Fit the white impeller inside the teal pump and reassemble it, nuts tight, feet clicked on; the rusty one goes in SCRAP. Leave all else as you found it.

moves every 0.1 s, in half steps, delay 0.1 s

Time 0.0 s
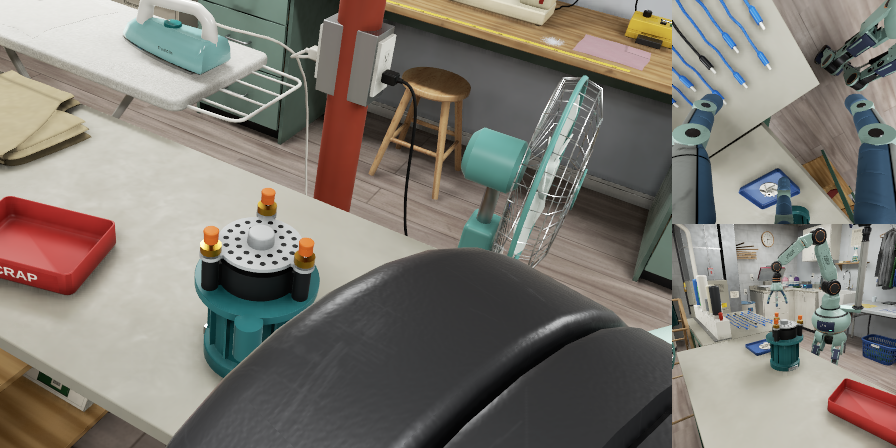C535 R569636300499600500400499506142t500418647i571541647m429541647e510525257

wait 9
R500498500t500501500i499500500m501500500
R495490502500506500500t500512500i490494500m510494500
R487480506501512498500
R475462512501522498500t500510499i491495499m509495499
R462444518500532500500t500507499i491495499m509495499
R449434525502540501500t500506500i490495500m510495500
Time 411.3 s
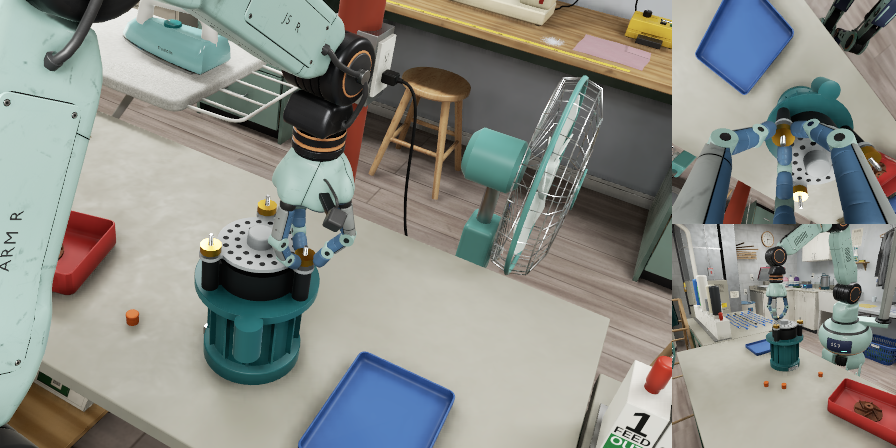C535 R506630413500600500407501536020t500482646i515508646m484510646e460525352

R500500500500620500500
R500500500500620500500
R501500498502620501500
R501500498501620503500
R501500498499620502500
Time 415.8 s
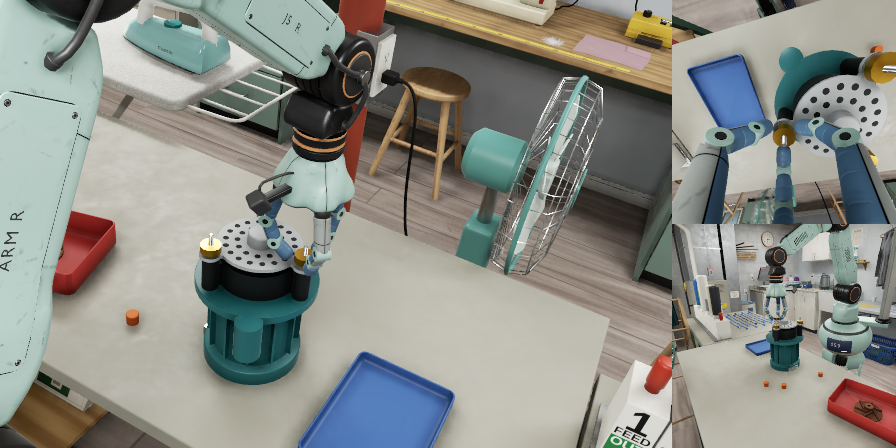C535 R506630413500600500468500595030t500477647i520512646m480511647e460525352

R500500500498380499500
R500500500499382497500
R500500500500382500500
R500500500500382500500
R500500500501380498500
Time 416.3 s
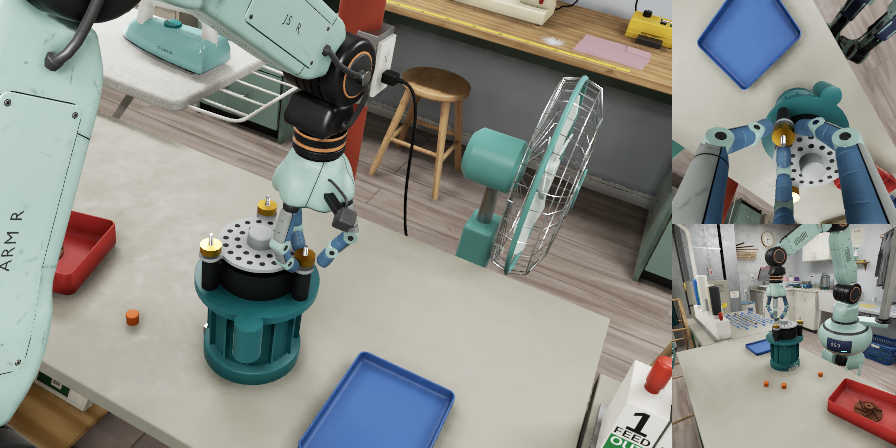C535 R506630413500600500400500503030t500477647i520512646m480511647e461525352

R500500500499388497500
R500500500498430499500
R500500500500476500500
hold
R500500500500500500500
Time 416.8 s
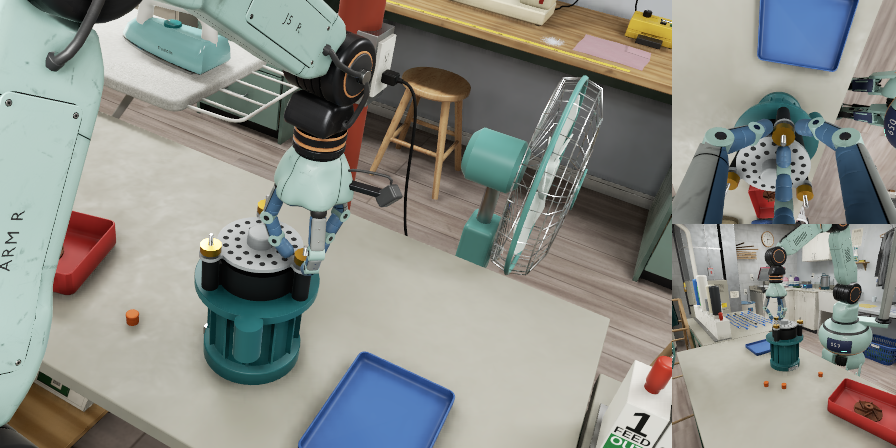C535 R506630413500600500425500434030t500477647i520512646m480511647e461525352

R500500500t500506500i496498500m504498500
R500500500500502500500
R500500500500506500500t500506500i496497500m505498500
R500500500500510500500t500500499i496497500m505498500
R499502497500518500500t500504498i498499499m503498499
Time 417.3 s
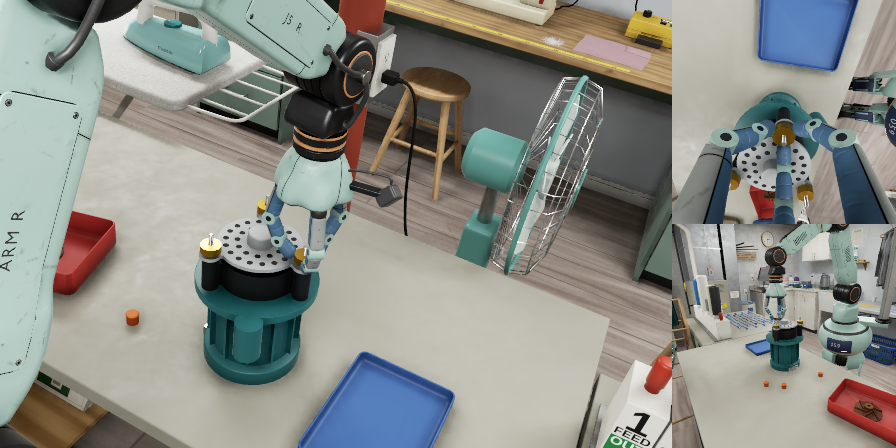C535 R507630413500600500424500434024t500480648i517510647m483510647e461525352

R499502497500556500500t500509496i493496496m507495496
R500500500502598501500t500513495i488494494m512492493
R500500500501616503500t500514494i486494493m514491492
R500500500499618502500m513491492
R500500500500618500500m513490492
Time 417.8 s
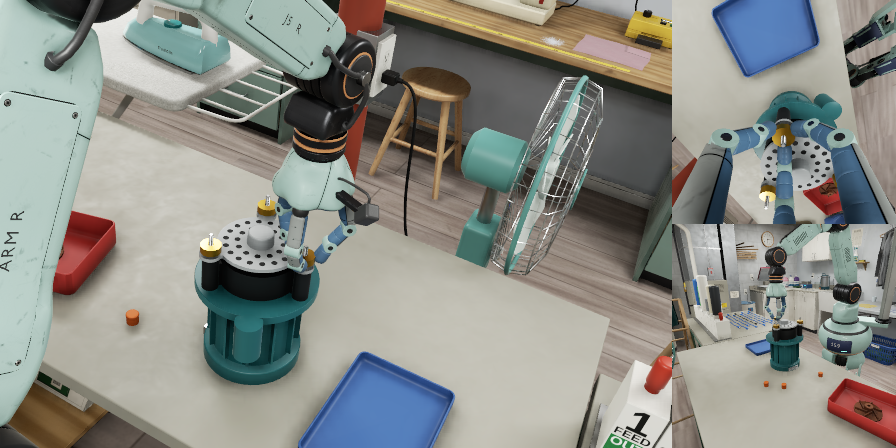C535 R506630413500600500400500493020t500482647i516508646m484510647e461525352

R498500499500620500500t500512495
R500500500502620501500
R500500500501620503500
R500500500499620502500
R500500500499620502500
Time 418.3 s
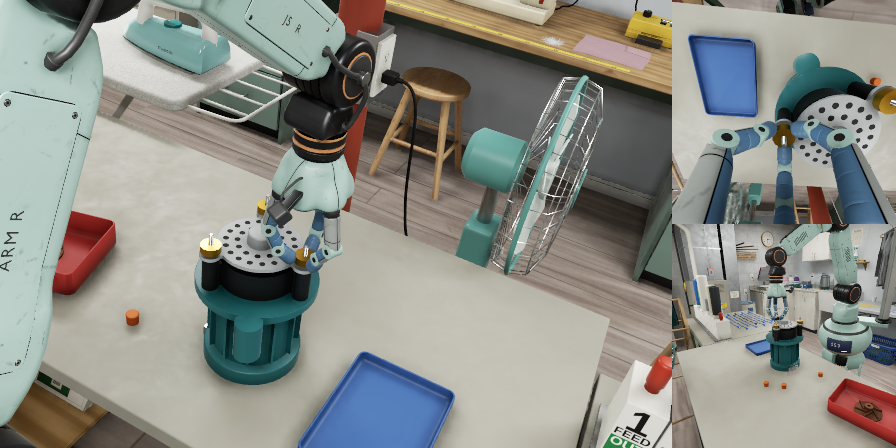C535 R506630413500600500440500580020t500482647i516508646m484510647e461525352

R500500500500620500500i486495493m513489492
R501500498500620500500
R501500498502620501500
R501500498502620501500
R501500498500620500500
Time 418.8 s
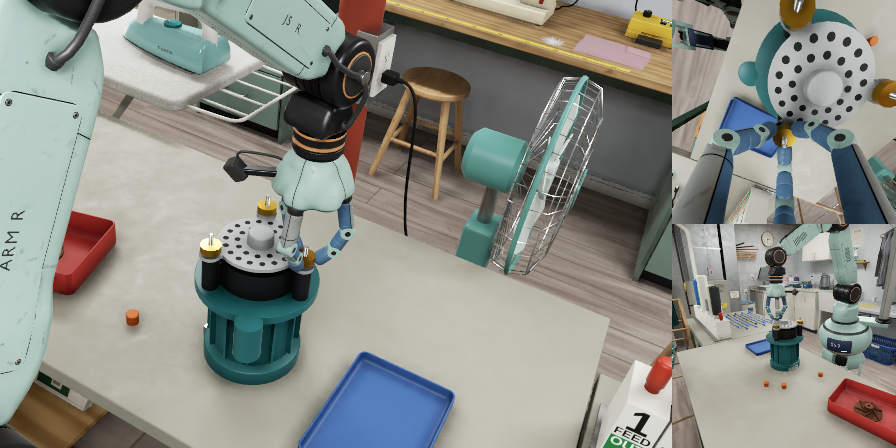C535 R506630413500600500556500583020t500483647i516509646m484510647e461525352

R501500498500620500500
R501500498502618501500
R501500498502620501500
R501500498501620503500
R501500496499620502500t500511495i485495493m512488492
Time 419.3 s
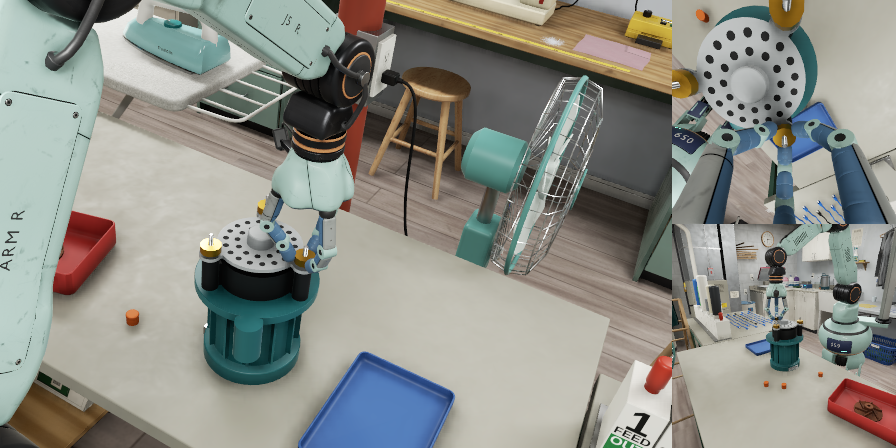C535 R506630414500600500599500486020t500483647i516509646m484510646e461525352

R501500496500620500500
R499500497500620500500
R499500497500620500500
R499500497500620500500
R499500497500620500500
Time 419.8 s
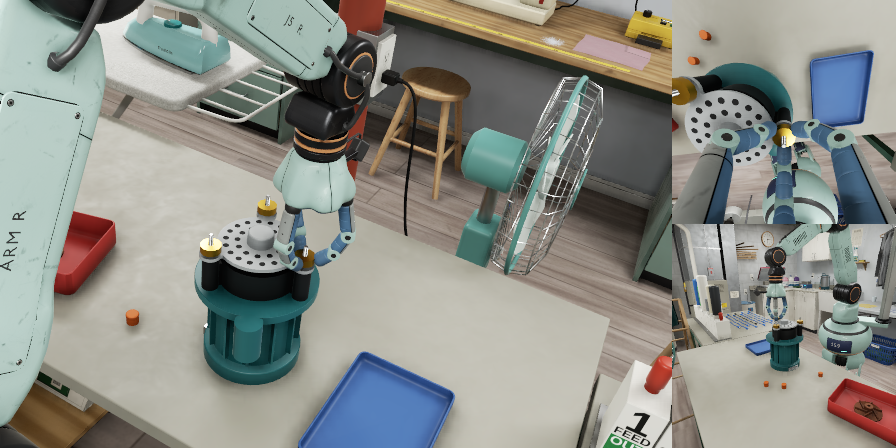C535 R507630414500600500531500405020t500482647i515509646m484509646e461525352

R499500497502610501500
R499500497500570500500
hold
R498500499499504502500
hold
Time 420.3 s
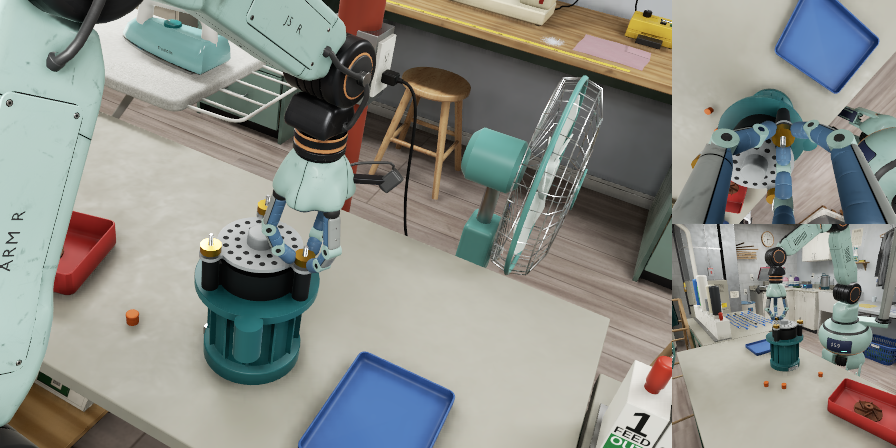C535 R507630413500600500457500410020t500482647i515509646m483509646e461525352

hold
R498500499500486500500t500509496i490497495m510492494
R498500499500466500500t500503499i496499499m503497499
R498500499500430500500t500499500i501500500m499501500
R498500499498398499500t500497500i503501500m498502500
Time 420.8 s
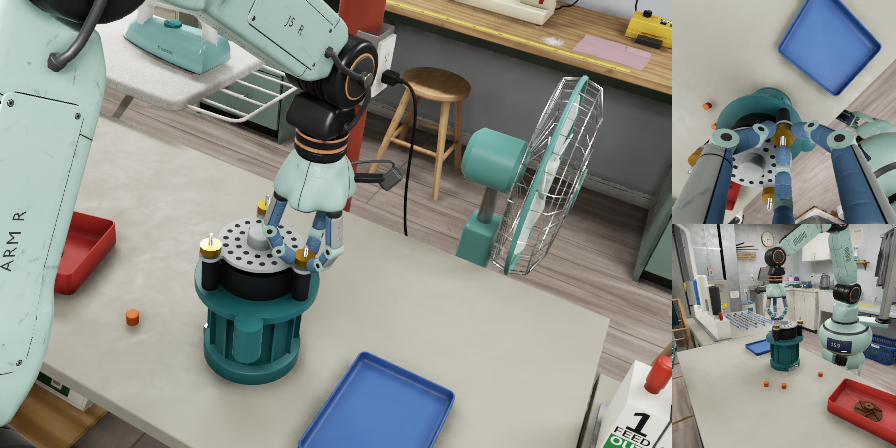C535 R507630413500600500466500406021t500481647i515510646m483509647e461525352

R498500499499382497500t500497500i504502500m497502500
R498500499500380500500
R500500500500380500500t500498500m499501500
R500500500500382500500
R500500500500382500500
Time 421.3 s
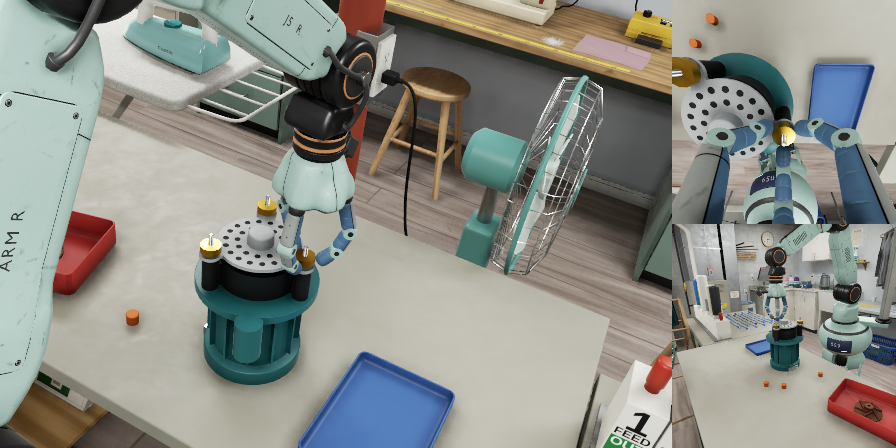C535 R507630413500600500564500423029t500477647i519511646m480511647e461525352

R500500500500382500500t500500499
R500500500500380500500i501500500
R500500500501382498500
R500500500501382498500
R500500500498382499500
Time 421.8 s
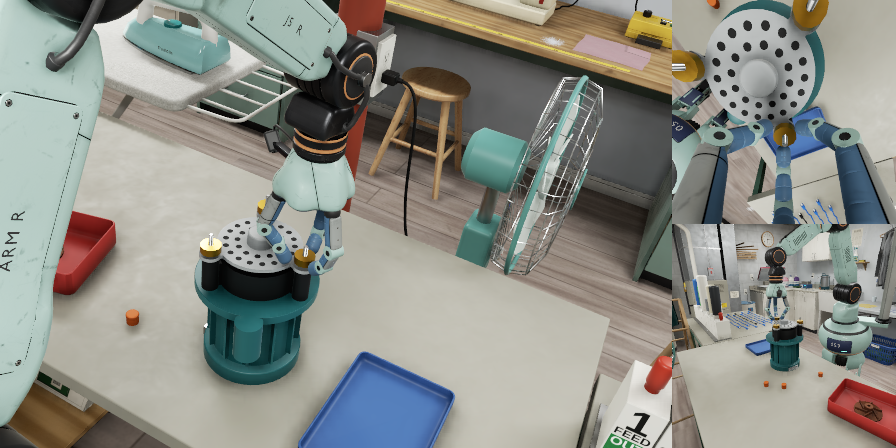C535 R506630413500600500597500523030t500477646i520512646m480511647e461525352

R500500500498382499500
R500500500500382500500
R500500500500380500500
R500500500499382497500
R500500500499382497500
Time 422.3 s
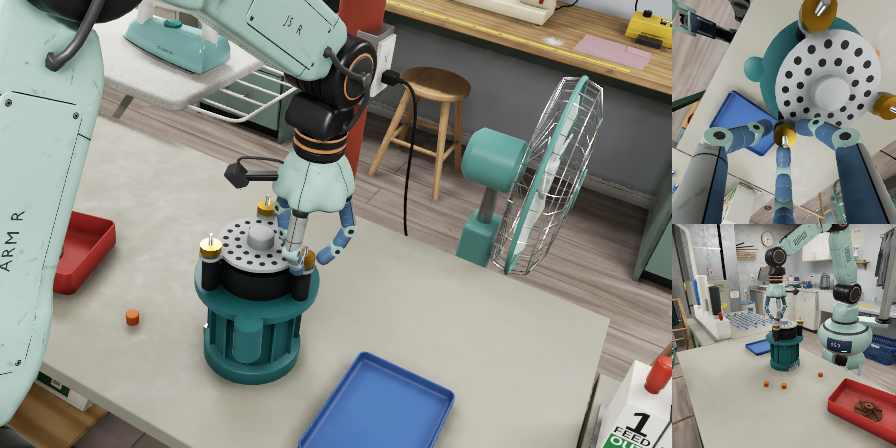C535 R506630413500600500523500597030t500477646i520512646m480511647e461525352

R500500500500382500500
R500500500500382500500
R502500501498382499500
R500500500499380497500
R500500500500382500500
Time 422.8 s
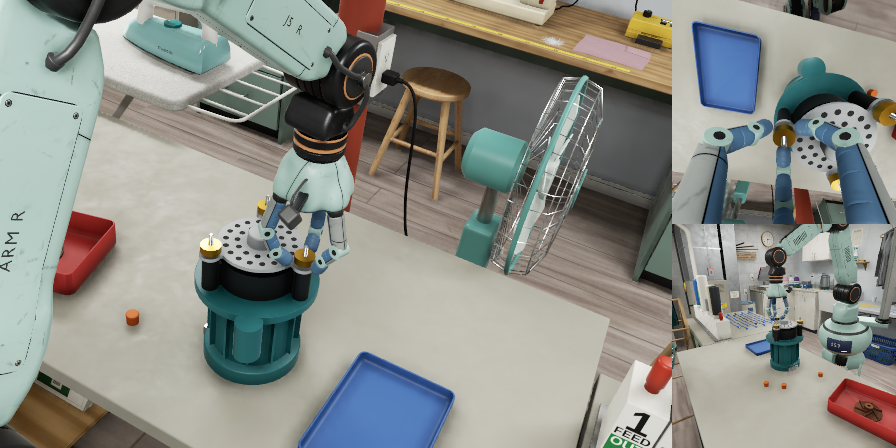C535 R507630413500600500423500564030t500477646i520512646m480511647e461525352

R500500500500382500500
R500500500500382500500
R500500500501380498500
R500500500501388498500
R500500500498430499500
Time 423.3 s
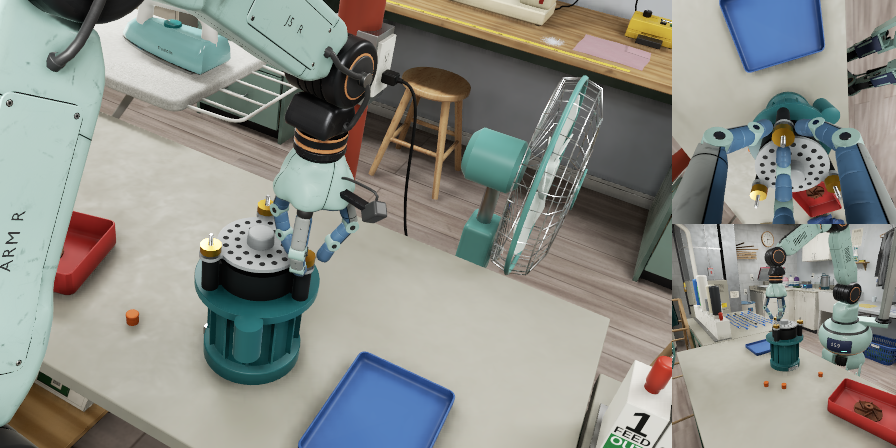C535 R506630413499600500405500470030t500477646i520512646m480511647e461525352

hold
R500500500500496500500
hold
hold
R500500500500504500500t500505500i496498500m505498500
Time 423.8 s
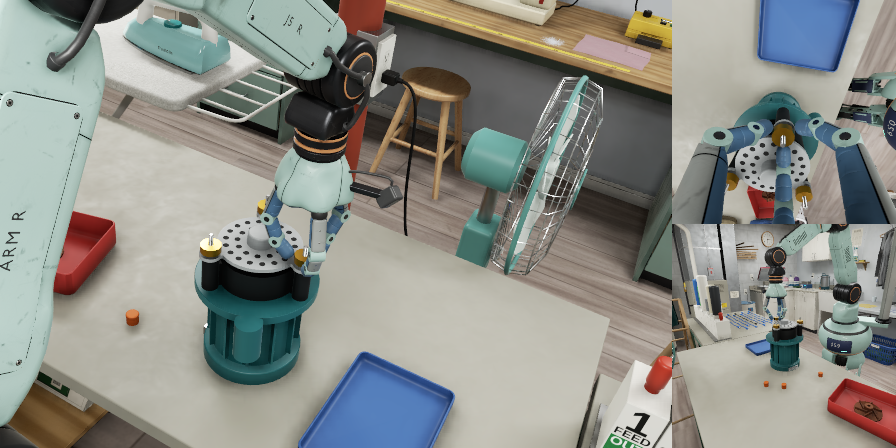C535 R507630413500600500426500433030t500477646i520512646m480511647e461525352

R500500500500506500500
R500500500500508500500t500505500i496498500m505498500
R500500500500520500500t500499500i496497500m501500500
R500502500500558500500i496497500
R500502500500596500500t500505498i496498498m506496497
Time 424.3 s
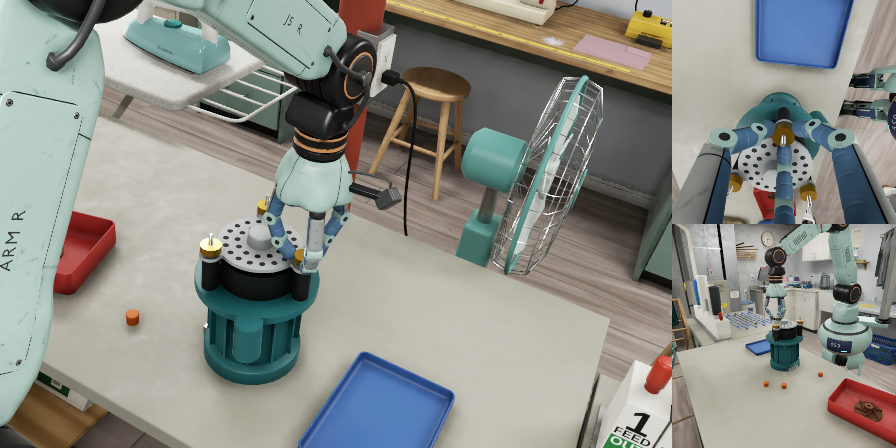C535 R507630413500600500420500440023t500479647i517509647m483510647e461525352

R499500502502616501500t500510497i491496495m511493495
R499500502502620501500t500512495i486494492m515490492
R500500500500620500500m514489492
R500500500500620500500
R502500501502618501500
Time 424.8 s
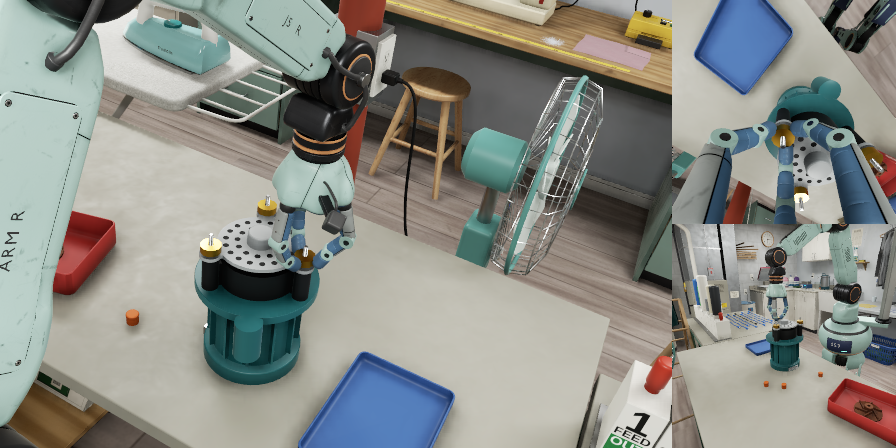C535 R506630413500600500407500537020t500482646i516508646m485511647e461525352

R502498501501620503500
R502498501499620502500
R502500501500620500500
R501500498500618500500
R501498498502620501500
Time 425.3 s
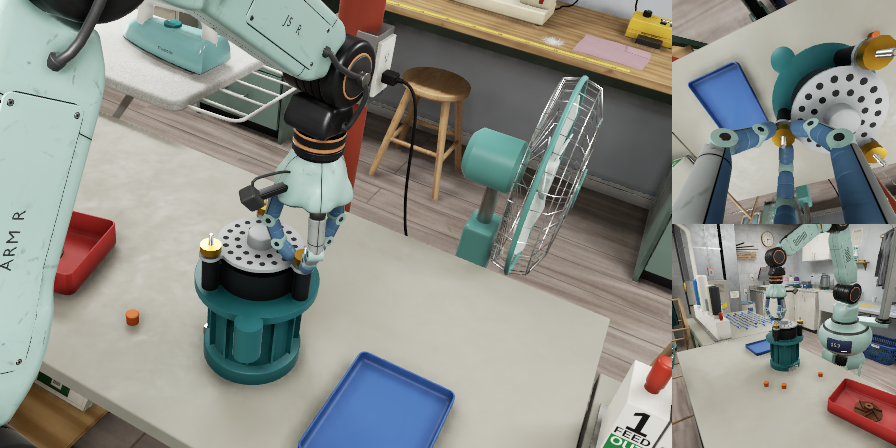C535 R506630414500600500481500598020t500482646i516508646m486512647e461525352

R501500498502622501500
R501500498502622501500
R501500498499620502500
R501500498499620502500
R501500498500620500500
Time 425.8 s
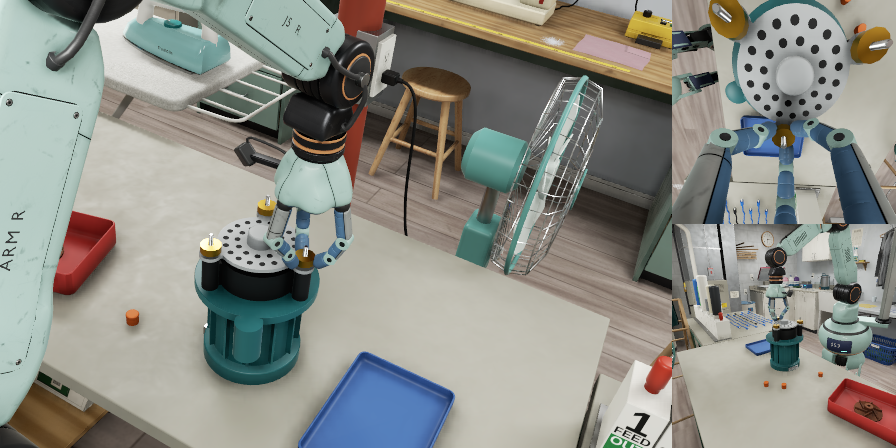C535 R506630414500600500586500551020t500482646i516508646m486512647e461525352

R499500497502620501500
R499500497502620501500
R499500497502622501500
R499500497499620502500i485495493m512488493
R499500497499620502500
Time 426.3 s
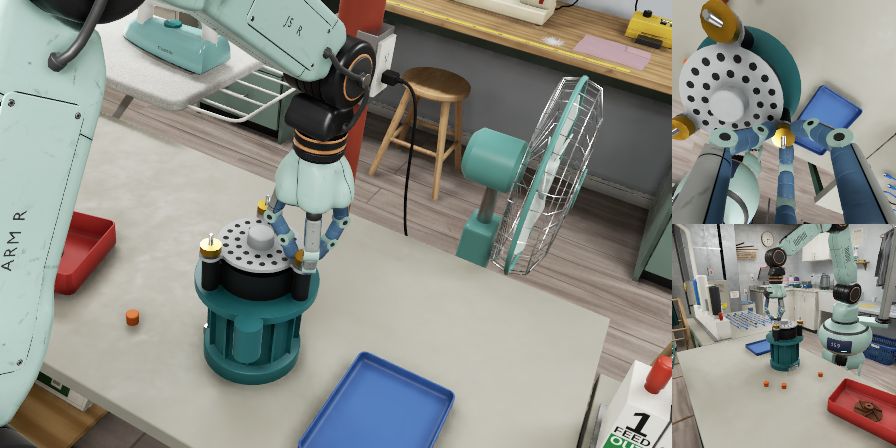C535 R507630414500600500583500445020t500482646i516508646m486512647e461525352

R498500499500620500500
R498500499500620500500
R498500499502620501500
R498500499502614501500
R498500499500572500500
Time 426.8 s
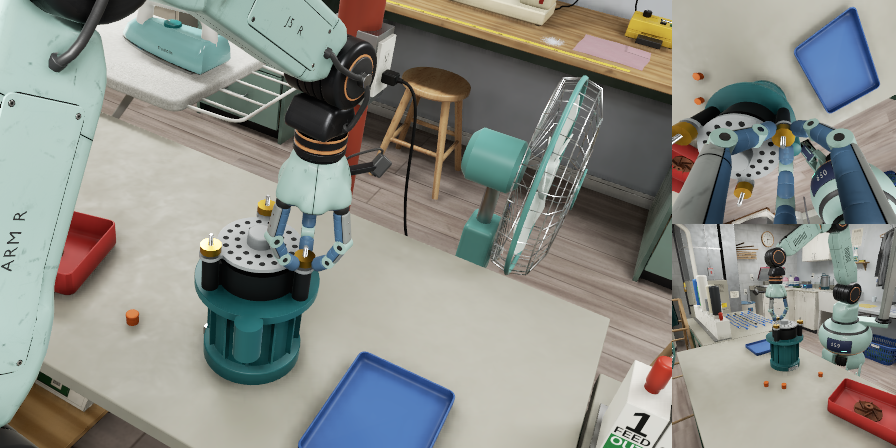C535 R507630413500600500487500401020t500482646i516508646m486511647e461525352

hold
R499500502500504500500
hold
R500500500500498500500t500508497i489496495m509491495
R500500500500486500500t500503499i496499499m503497499
